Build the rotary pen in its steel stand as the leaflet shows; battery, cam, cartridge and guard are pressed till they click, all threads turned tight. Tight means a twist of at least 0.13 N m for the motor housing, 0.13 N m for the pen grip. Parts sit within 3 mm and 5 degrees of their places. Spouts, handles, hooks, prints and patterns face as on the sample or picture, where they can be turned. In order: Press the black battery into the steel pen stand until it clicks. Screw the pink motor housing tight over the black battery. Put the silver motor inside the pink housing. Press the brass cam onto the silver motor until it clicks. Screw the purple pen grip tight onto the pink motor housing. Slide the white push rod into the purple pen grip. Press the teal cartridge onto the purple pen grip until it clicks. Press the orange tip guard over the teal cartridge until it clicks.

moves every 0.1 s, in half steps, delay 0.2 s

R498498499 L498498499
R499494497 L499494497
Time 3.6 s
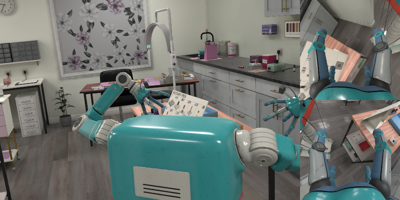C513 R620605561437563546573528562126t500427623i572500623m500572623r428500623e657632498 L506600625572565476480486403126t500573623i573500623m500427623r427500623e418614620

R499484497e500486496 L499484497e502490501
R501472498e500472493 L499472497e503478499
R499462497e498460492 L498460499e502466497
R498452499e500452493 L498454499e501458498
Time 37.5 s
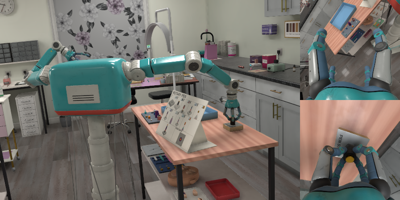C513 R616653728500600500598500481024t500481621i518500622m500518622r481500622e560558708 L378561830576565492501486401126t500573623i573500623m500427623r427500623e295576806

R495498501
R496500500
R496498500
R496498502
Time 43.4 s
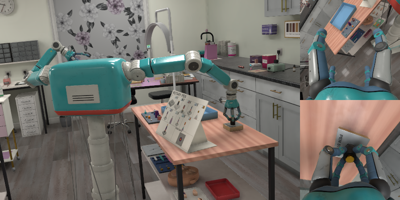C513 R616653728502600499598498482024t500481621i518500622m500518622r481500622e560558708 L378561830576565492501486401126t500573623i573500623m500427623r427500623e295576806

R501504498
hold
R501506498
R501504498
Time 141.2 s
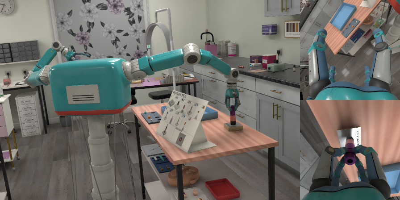C513 R617637728500600500447500585020t500483622i517500622m500517622r483500622e558548705 L378561830576565492501486401126t500573623i573500623m500427623r427500623e295576806

R500506500500608500500
R501506498500610500500
R501506498500610500500
R501506498500604500500t500523485i468500477m500468477r531500478
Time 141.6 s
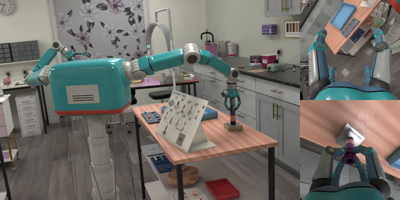C513 R617637728500600500524500597020t500483622i517500622m500517622r483500622e558548705 L378561830576565492501486401126t500573623i573500623m500427623r427500623e295576806

R501504498500568500500t500508496i487500494m500487494r512500494
R499504497500528500500t500499500i501500500m500501500r499500500
Rt500498500i502500500m500502500r498500500
R498504499500496500500t500497500i503500500m500503500r497500500
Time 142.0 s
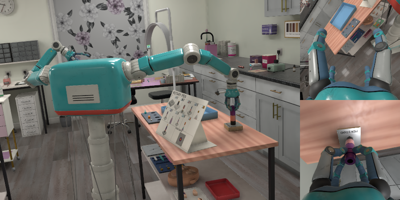C513 R617637728500600500574500567022t500482622i518500622m500518622r482500622e558547705 L378561830576565492501486401126t500573623i573500623m500427623r427500623e295576806

R498504499500482500500t500496500i503500500m500503500r496500500
R497502501500464500500t500493501i507500501m500507501r493500501
R497500501498434499500t500494501i508500501m500508501
R498496499498408499500i506500501
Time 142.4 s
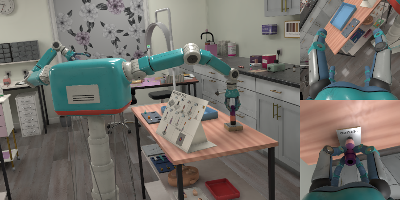C513 R617638728500600500569500573030t500478622i521500622m500522622r478500622e558547705 L378561830576565492501486401126t500573623i573500623m500427623r427500623e295576806

R501496498498396499500i502500500m500502500
R501498498500392500500t500499500
R500498500500392500500r499500500
R498498499498392499500
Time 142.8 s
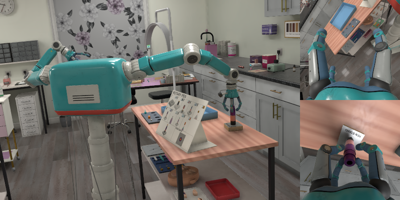C513 R616638728500600500509500600041t500473623i527500623m500528623r474500623e558548705 L378561830576565492501486401126t500573623i573500623m500427623r427500623e295576806

R498498499498392499500
R500498500498392499500
R501498498498392499500
R500498500500392500500
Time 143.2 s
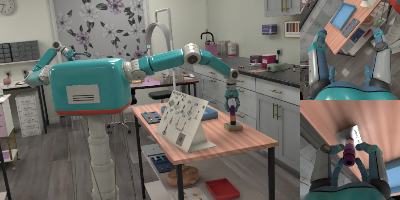C513 R616638728500600500435500576041t500473623i527500623m500528623r473500623e558548705 L378561830576565492501486401126t500573623i573500623m500427623r427500623e295576806

R498496499500392500500
R498498499498392499500
R499498497498392499500
R501498498500392500500
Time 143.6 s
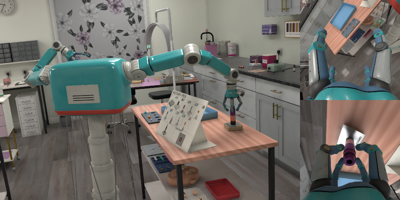C513 R616638728500600500400500507041t500473623i527500623m500528623r473500623e558548704 L378561830576565492501486401126t500573623i573500623m500427623r427500623e295576806

R500498500500392500500
R500498500498392499500
R500498500498394499500
R499498497500394500500e500496504
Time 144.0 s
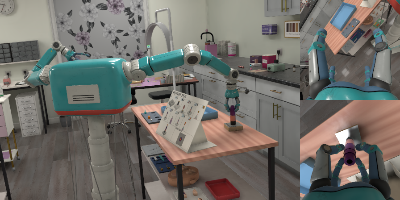C513 R616638728500600500425500434041t500473623i527500623m500528623r473500623e558548704 L378561830576565492501486401126t500573623i573500623m500427623r427500623e295576806

R499498497500392500500
R500496500501392498500
R501498498498392499500
R501498498498392499500
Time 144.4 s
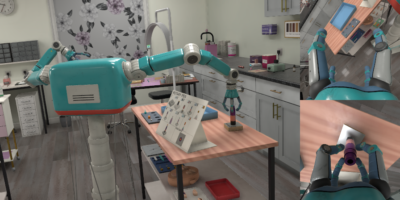C513 R616638728500600500484500401041t500473623i527500623m500528623r473500623e558547705 L378561830576565492501486401126t500573623i573500623m500427623r427500623e295576806

R500498500500392500500
R498498499500392500500
R500496500500392500500
R499498497498392499500t500504500i497500500m500496500r503500500
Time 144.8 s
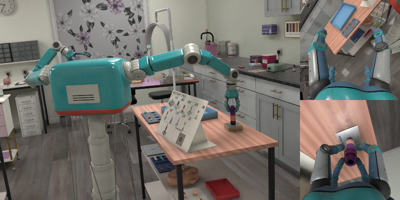C513 R616638728500600500567500426041t500473623i527500623m500528623r473500623e558548704 L378561830576565492501486401126t500573623i573500623m500427623r427500623e295576806

R500498500498392499500t500511500i489500500m500489500r511500500
R498498499498398499500t500508497i488500496m500488496r512500496
R500498500500434500500t500501500i498500500m500498500r502500500
R500500500500472500500t500503499i496500498m500494498r505500498
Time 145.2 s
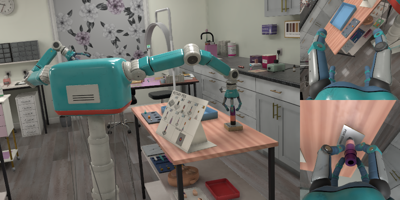C513 R616638728500600500600500495030t500479623i522500623m500522623r478500623e558548704 L378561830576565492501486401126t500573623i573500623m500427623r427500623e295576806

Rt500516493i478500489m500477488r522500489
R498498499t500527483i464500474m500463473r537500474
Rt500530478i461500467m500459465r540500466
Rt500526481i465500471m500464471r536500471
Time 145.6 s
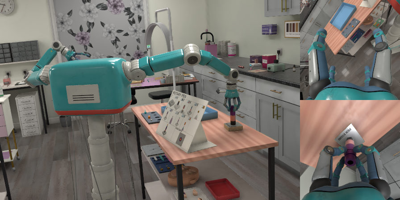C513 R616638728500600500599500516025t500481622i519500622m500520622r480500622e558548704 L378561830576565492501486401126t500573623i573500623m500427623r427500623e295576806

R498502499499508502500t500525483i466500473m500465473r535500473
R498502499501546503500t500520488i471500480m500470480r529500480
R498502499502586501500t500516491i476500485m500475485r524500485
R498502499502608501500t500513493i480500489m500479489r521500489
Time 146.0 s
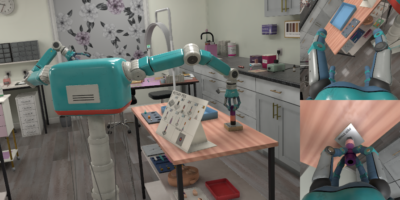C513 R616637728501600500599499511021t500484621i517500621m500518621r483500621e558548704 L378561830576565492501486401126t500573623i573500623m500427623r427500623e295576806

R498502499501614503500t500512494i483500491m500482490r518500491
R498502499502614504500t500510495i485500492m500484492r516500492
R498502499503612502500t500509495i486500493m500485493r514500493
R498502499502612501500t500508496i487500494m500487494r513500494
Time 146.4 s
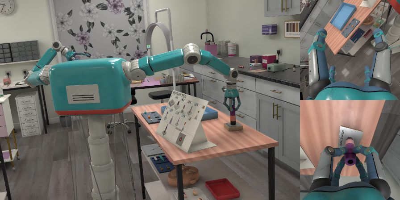C513 R616637728501600500579499439022t500483622i517500621m500518622r483500621e558548704 L378561830576565492501486401126t500573623i573500623m500427623r427500623e295576806

R498502499502612501500i488500495r512500495
R498502499502614501500t500508497i489500495m500488495r511500495
R498502499502614501500t500507497m500489495
R498502499502612501500i490500495r510500495
